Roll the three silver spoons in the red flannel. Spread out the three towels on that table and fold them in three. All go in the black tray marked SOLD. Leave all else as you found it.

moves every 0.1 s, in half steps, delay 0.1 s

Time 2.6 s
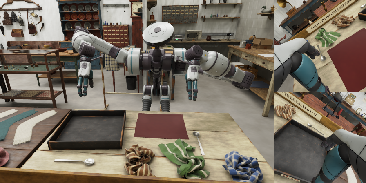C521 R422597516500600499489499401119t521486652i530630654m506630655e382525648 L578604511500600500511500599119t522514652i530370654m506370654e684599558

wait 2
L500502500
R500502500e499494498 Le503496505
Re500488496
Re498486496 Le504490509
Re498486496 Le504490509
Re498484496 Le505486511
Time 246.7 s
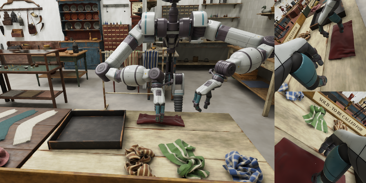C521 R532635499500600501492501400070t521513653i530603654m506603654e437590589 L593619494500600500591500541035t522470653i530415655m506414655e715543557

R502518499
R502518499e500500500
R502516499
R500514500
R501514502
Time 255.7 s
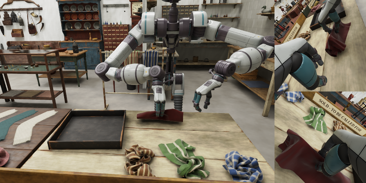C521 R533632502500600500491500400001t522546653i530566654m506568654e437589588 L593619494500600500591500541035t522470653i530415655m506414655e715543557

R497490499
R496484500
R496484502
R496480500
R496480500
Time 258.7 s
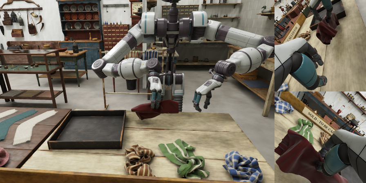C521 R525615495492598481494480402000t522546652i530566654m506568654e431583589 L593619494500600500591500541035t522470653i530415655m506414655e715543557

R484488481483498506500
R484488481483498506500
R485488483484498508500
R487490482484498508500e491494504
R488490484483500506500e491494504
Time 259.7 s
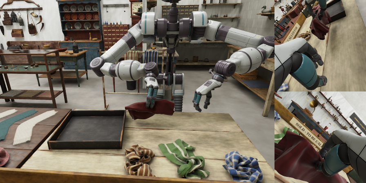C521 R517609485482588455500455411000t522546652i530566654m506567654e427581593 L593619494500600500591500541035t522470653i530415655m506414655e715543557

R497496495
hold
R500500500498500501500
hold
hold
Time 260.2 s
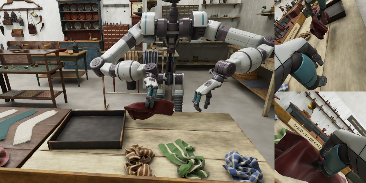C521 R516609484481586452501451413000t522546652i530566654m506567654e426581593 L593619494500600500591500541035t522470653i530415655m506414655e715543557

hold
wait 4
R485496496
R469494491500498500500
R456494488
R452494488499498498500
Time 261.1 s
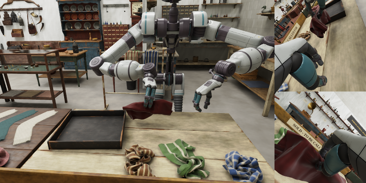C521 R513608483481585452501451413000t522546652i530566654m506567654e424579595 L593619494500600500591500541035t522470653i530415655m506414655e715543557

R446492486499496498500e464460526
R441492484499496498500e462454527
R438490483497496499500e463456529
R437492484497496499500e466458530
R433490481499496498500e467458529
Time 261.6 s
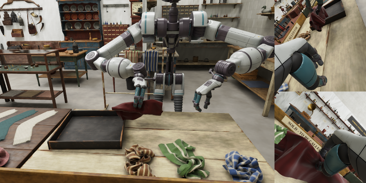C521 R500606479483585451503450413000t522546652i530566654m506567654e415569602 L593619494500600500591500541035t522470653i530415655m506414655e715543557

R430490480498496496500e470456530
R431492482e472458529
R429492481497498499500
R431492482497496499500
R431494482
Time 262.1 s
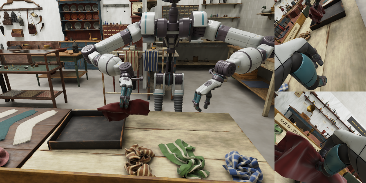C521 R482604474486585449505449414000t522546652i530566654m506567654e408558610 L593619494500600500591500541035t522470653i530415655m506414655e715543557

R434492483499498498500
R438494483
R441496484
R445498487
R446500489e490476512
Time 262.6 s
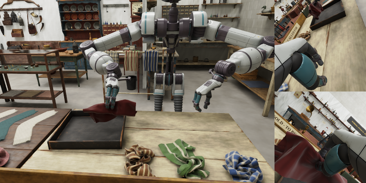C521 R462603469488584448506448415000t522547652i530566654m506567654e404551615 L593619494500600500591500541035t522470653i530415655m506414655e715543557

R446502489
R445502487
R441506489
R444506490
R448508490
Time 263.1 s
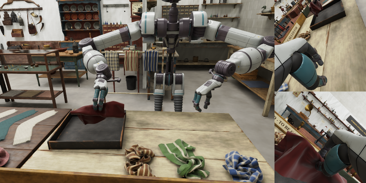C521 R447604466488584448506448415000t522547652i530566654m506567654e402546618 L593619494500600500591500541035t522470653i530415655m506414655e715543557

R453510490
R459512493
R471512494
R481514498
R491516500
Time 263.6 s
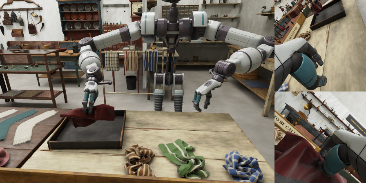C521 R435606464488584447506448415000t522547652i530566654m506567654e401545619 L593619494500600500591500541035t522470653i530415655m506414655e715543557

R499518503
R502522504
R500526504
R499528507e503508501
R499528507
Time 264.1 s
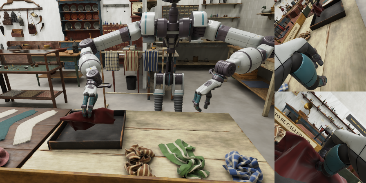C521 R434612464488584447506448415000t522547652i530566654m506567654e402548620 L593619494500600500591500541035t522470653i530415655m506414655e715543557

R500526509
R501526511
R501520511
R502520513
R501518515499500498500
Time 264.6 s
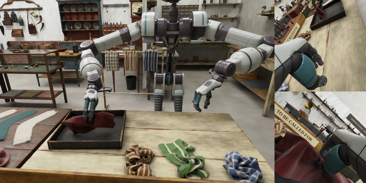C521 R434619467488584448506448415000t522547652i530566654m506567654e403551621 L593619494500600500591500541035t522470653i530415655m506414655e715543557

R500518518
R501516520501498497500
R499516521501498497500
R500516522500500496500
R500516522
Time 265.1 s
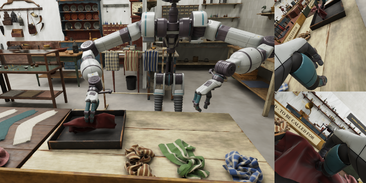C521 R434624471490584447506448415000t522547652i530566654m506567654e403553625 L593619494500600500591500541035t522470653i530415655m506414655e715543557

R499512521499500498500
R498512519501500497500
R499510516501500497500
R499506512
R501504506
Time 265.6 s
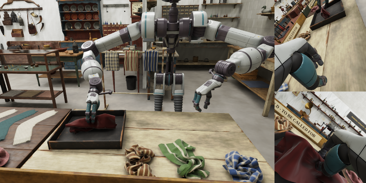C521 R434628477492585448504448415000t522547652i530566654m506567654e403554629 L593619494500600500591500541035t522470653i530415655m506414655e715543557

hold
R500500500
hold
hold
hold
R500504504496500500500
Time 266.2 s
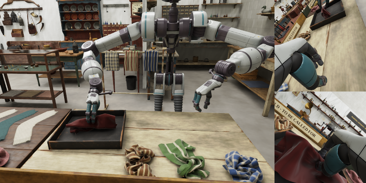C521 R434629478492585448504448415000t522547652i530566654m506567654e403554629 L593619494500600500591500541035t522470653i530415655m506414655e715543557

R500508509491500500500
R502512513488500499500e510530524
R500510513488500499500e513534527
R501512515491500500500e514534529
R499512516494500501500e512528525
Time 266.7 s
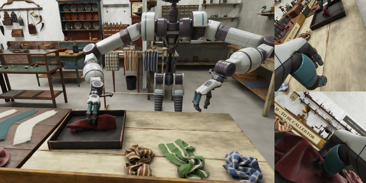C521 R434631480493580441504441419000t522547652i530566654m506567654e405560634 L593619494500600500591500541035t522470653i530415655m506414655e715543557

R499510516496498500500e505514520
R499504516e501504515
R499502516499500498500
R500502518501502497500
R501502520502500499500
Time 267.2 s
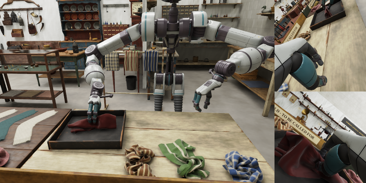C521 R434633484494579439504439421000t522547652i530566654m506567654e407563640 L593619494500600500591500541035t522470653i530415655m506414655e715543557

R502504521504500498500
R501504520
R498502519502500499500
R498502519502500499500
R499500516502500499500
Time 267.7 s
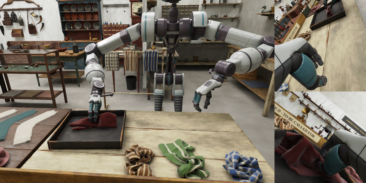C521 R434634490495580440503441420000t522547652i530566654m506567654e406560643 L593619494500600500591500541035t522470653i530415655m506414655e715543557

R501502515502500499500
R501500511502500499500
hold
hold
R500500500
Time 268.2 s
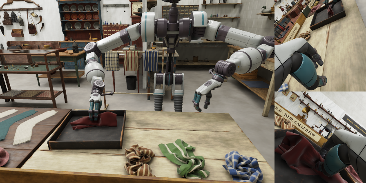C521 R434634493495581442503442419000t522547652i530566654m506567654e405558645 L593619494500600500591500541035t522470653i530415655m506414655e715543557

hold
hold
hold
R500500504502500499500
R500500509505500497500
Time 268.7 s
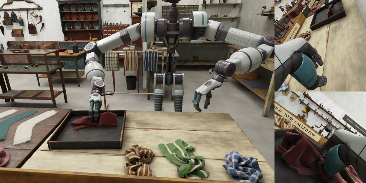C521 R434634493495581442503442419000t522547652i530566654m506567654e405558645 L593619494500600500591500541035t522470653i530415655m506414655e715543557

R499500512507500497500
R499502512507500497500
R500504513507500497500
R500502513507500497500
R500502513510500497500
